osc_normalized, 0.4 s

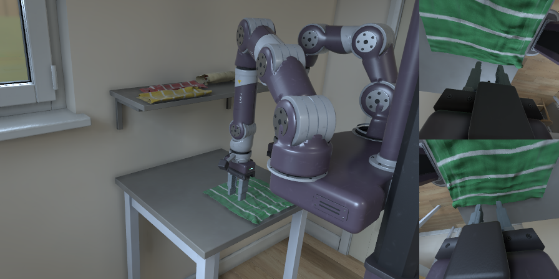R 351 -157 845, 1 0 -100, 100 0 1, 32. L 352 58 849, 1 0 -100, -100 1 -1, 35. Base. Camera -332 803 1407, 70 -63 -35, -66 -75 5

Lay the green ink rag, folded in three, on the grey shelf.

[-0.062, -0.010, -0.078, 0.000, 0.000, 0.000, 0.25, -0.047, -0.010, -0.091, 0.000, 0.000, 0.000, 0.25, 0.000, 0.000, 0.000]
